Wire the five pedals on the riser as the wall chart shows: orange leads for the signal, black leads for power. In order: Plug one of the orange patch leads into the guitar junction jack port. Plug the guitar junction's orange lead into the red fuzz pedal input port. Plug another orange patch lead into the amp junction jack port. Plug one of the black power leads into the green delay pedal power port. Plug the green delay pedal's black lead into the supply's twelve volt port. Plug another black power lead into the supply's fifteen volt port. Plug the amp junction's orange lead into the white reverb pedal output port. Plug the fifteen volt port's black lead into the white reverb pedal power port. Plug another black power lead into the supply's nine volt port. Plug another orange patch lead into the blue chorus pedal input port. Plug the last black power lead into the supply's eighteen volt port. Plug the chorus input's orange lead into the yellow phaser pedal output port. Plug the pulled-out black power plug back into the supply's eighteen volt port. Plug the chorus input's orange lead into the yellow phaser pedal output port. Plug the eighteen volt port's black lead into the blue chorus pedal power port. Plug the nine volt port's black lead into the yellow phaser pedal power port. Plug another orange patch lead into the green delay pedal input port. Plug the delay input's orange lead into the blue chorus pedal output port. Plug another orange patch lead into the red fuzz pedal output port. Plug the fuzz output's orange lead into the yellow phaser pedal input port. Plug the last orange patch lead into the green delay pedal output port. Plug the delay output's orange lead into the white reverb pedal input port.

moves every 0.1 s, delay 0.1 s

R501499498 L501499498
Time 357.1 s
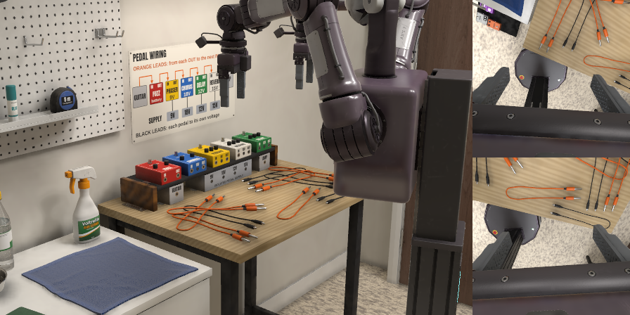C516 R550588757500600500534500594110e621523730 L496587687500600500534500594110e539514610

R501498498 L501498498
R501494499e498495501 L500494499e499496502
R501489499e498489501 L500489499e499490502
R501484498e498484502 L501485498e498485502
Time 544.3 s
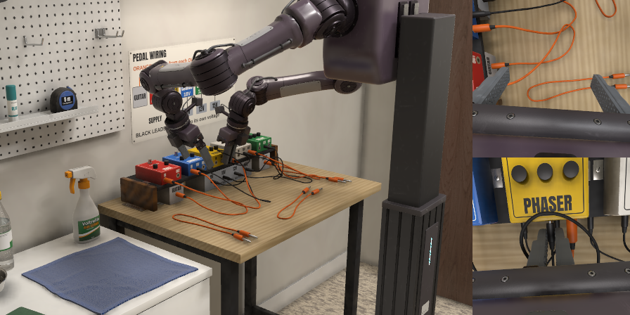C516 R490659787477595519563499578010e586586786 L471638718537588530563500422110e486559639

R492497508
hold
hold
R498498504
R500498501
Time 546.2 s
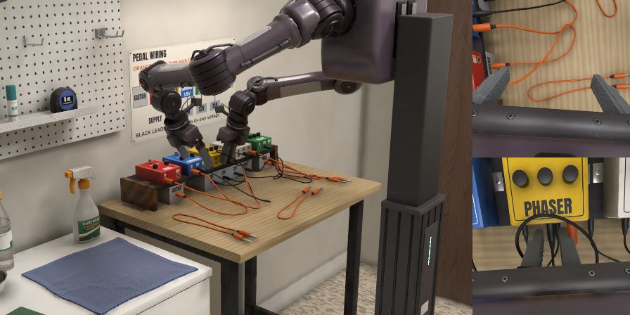C516 R490658787475595520563500578018e588586787 L471638719537588530563500422110e486559639

R502492500
R502485499
R503477498
R504472498
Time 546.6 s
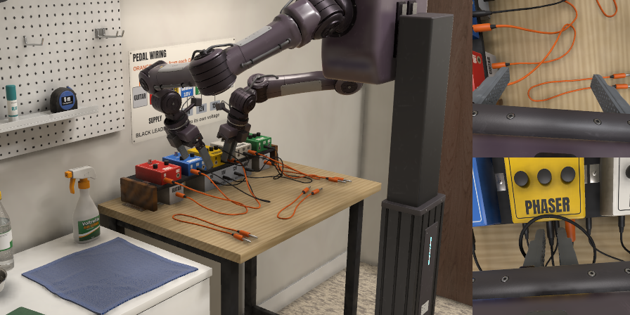C516 R490654787475595520563500578016e589587786 L471638719537588530563500422110e486559639

R503470498
R502472499
R502478500
R502486499
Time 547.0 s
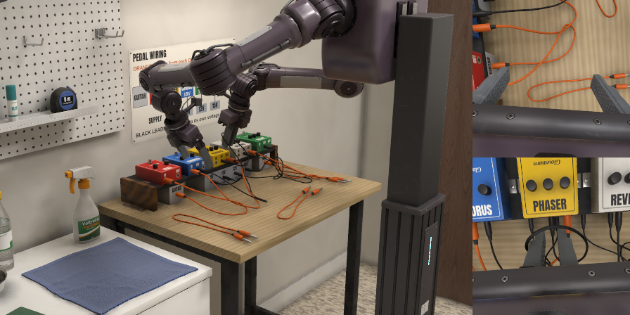C516 R491642786475595520563500578016e588589782 L471638719537588530563500422110e486559639

hold
hold
hold
hold
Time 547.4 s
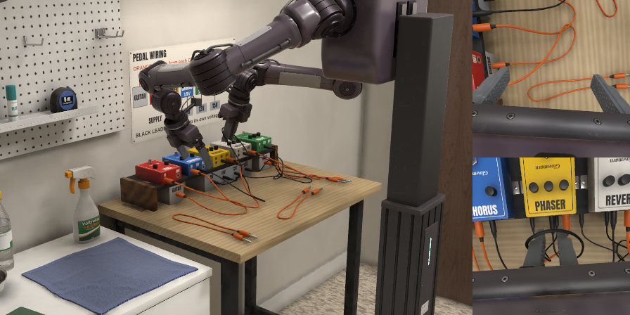C516 R491639786475595520563500578016e588589781 L471638719537588530563500422110e486559639

R504499500500500500492
R507499499500500500492
R510499498500500500492
R511499498
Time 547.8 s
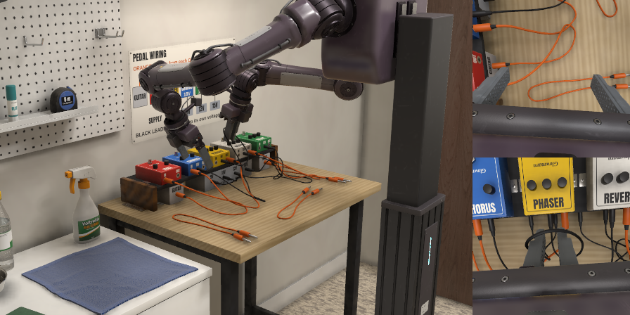C516 R493639786476595520563500578016e589590781 L471638719537588530563500422110e486559639

R510499498
R508499499500500500495
hold
R502499500
